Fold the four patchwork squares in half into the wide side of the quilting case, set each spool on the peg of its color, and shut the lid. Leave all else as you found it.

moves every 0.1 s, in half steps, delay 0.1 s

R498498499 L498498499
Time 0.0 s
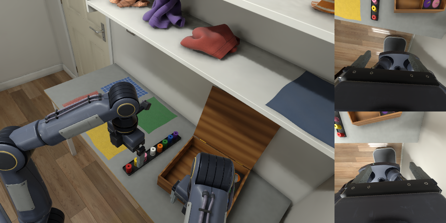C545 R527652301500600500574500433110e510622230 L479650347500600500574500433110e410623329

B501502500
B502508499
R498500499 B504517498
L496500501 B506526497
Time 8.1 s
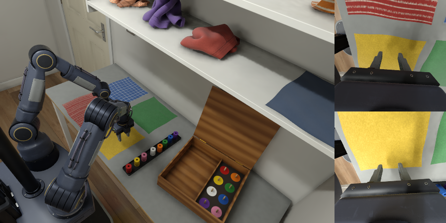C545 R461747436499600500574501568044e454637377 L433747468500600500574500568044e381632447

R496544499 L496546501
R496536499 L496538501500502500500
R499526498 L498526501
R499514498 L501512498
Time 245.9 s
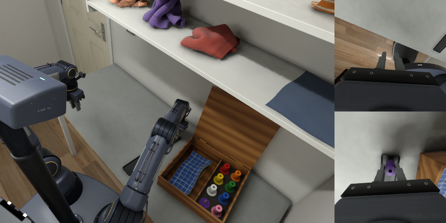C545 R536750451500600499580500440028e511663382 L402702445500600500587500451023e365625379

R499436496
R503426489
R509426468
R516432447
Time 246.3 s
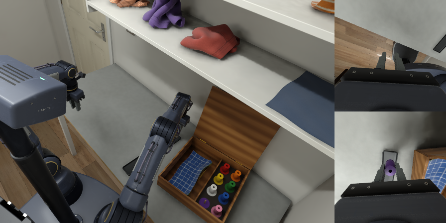C545 R536737450500600500580500440028e510658379 L402702445500600500587500451023e365625379

R522448425
R523470410
R527486400
R530494395
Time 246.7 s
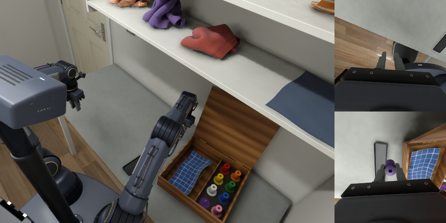C545 R540727437500600500580500440028e511645367 L402702445500600500587500451023e365625379

R530498397
R529498400
R528498398
R527498400
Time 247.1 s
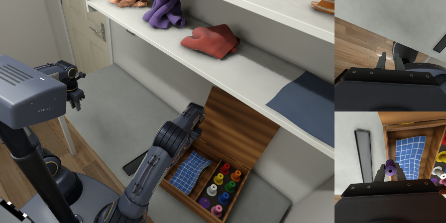C545 R547726416500600500580500440028e514636352 L402702445500600500587500451023e365625379

R528498398
R527500400
R527500400
R529498400
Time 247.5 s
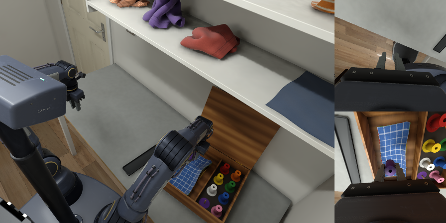C545 R553726395500600500580500440028e515631337 L402702445500600500587500451023e365625379

R528498398
R527498400
R526498403
R525500407
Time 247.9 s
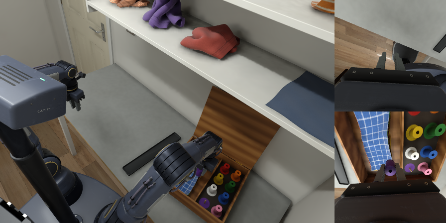C545 R559726374500600500580500440028e514628324 L403702445500600500587500451023e365625379

R525506415
R520512427
R515520439
R511528453
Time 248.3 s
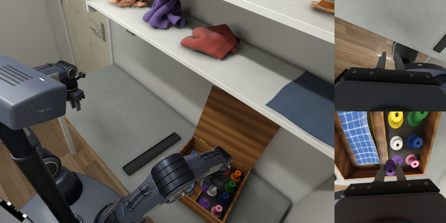C545 R564728357500600500580500440028e512626316 L403702445500600500587500451023e365625379

R508530471
R504528484
R500520494
R499514498
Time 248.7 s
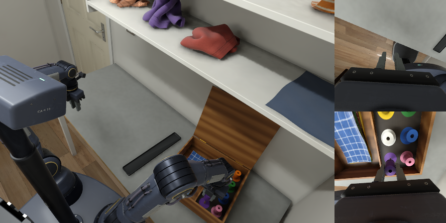C545 R566734350500600500580500440028e514627317 L403702445500600500587500451023e365625379

hold
hold
hold
hold
R498498499
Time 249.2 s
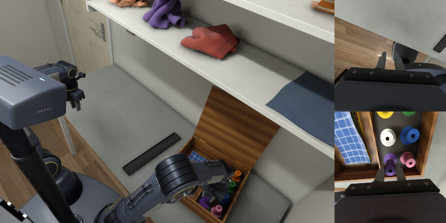C545 R566736350500600500580500440028e515628317 L403702445500600500587500451023e365625379

hold
R496498499
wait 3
R499500498
R501504498
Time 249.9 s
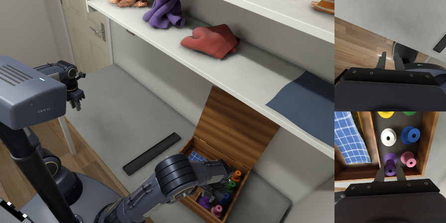C545 R565736350500600500580500440028e515628317 L403702445500600500587500451023e365625379

R501508498
R501510498
R499510498
R498510499
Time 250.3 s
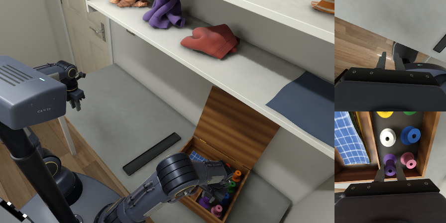C545 R566738350500600499580500440028e516628318 L403702445500600500587500451023e365625379

R498510499
R499510498
R500510500
R498510501
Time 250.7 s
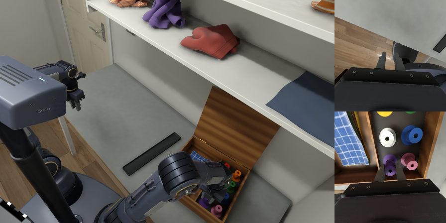C545 R566740350500600499580500440028e517629320 L403702445500600500587500451023e365625379

R499510498
R499510498
R499510498
R498510499
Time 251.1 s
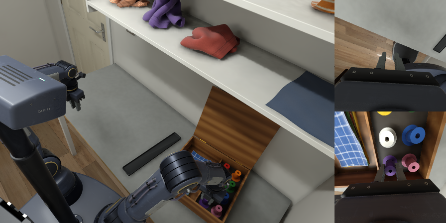C545 R566743350500600500580500440028e518629321 L403702445500600500587500451023e365625379

R499510498
R499510498
R499508498
R498510501
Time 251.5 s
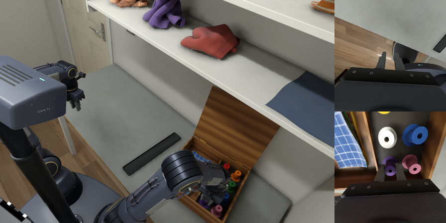C545 R566745350500600499580500440028e519630322 L403702445500600500587500451023e365625379

R498508501
R499498498
hold
hold
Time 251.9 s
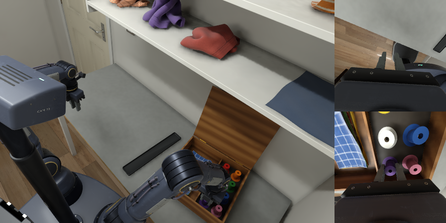C545 R566745350500600499580500440028e520630323 L403702445500600500587500451023e365624379

hold
hold
R499498498500500500510
hold
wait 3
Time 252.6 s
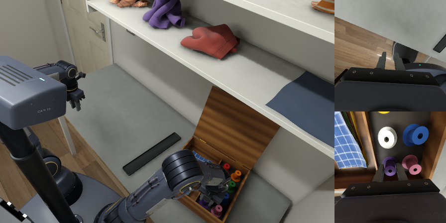C545 R566745350500600499580500440038e519630322 L403702445500600500587500451023e365625379

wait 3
R498498499
R498494499
R498490499
R499484498
R499480498
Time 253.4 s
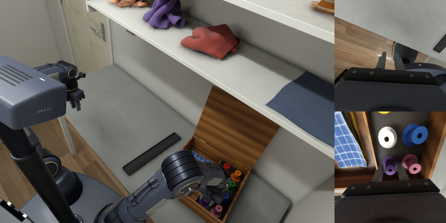C545 R566744350500600499580500440038e519630322 L403702445500600500587500451023e365625379

R500476500
R498470501
R498464501
R498458501502504499500
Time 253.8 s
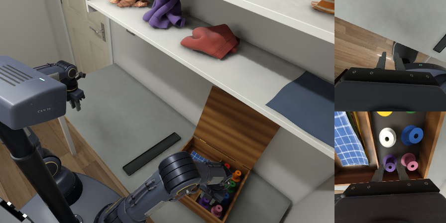C545 R566740350500600499580500440038e517629319 L403702445500600500587500451023e365625379

R501454502504506501500
R500450508507508502500
R502450514509512502500
R504450520513516500500
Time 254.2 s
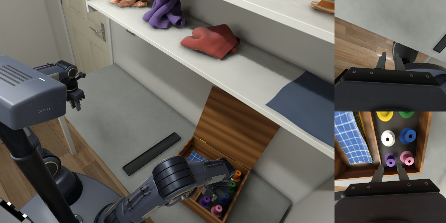C545 R566730351500600502578502437038e513627315 L403702445500600500587500451023e365625379

R505448524515520502500
R507448529518524503500
R509446537520526503500
R511446543520528503500
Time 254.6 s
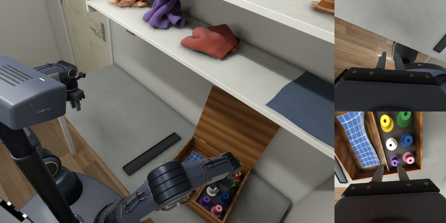C545 R567720356499599512568510427038e510626311 L403702445500600500587500451023e365625379

R512446547521530502500
R512448547522530504500
R512448547522530504500
R514446546521530502500
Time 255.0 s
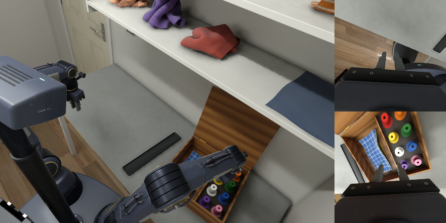C545 R570709366501596527551522417038e508625309 L403702445500600500587500451023e365625379

R514446548523530501500
R514444548523530501500
R514444548524530503500
R514444546522530504500
